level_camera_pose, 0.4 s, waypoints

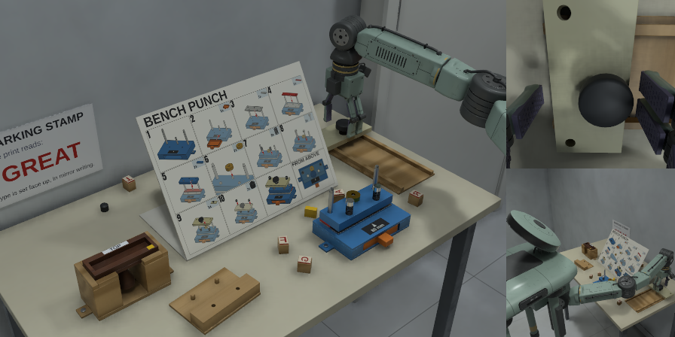R 219 804 1420, 0 100 0, 63 0 -78, 84. Base. Camera 1657, 0 55 83, 100 1 0
R555701605500600500563500422084 B500500500

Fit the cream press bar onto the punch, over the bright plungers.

R555706605500600500563500422084
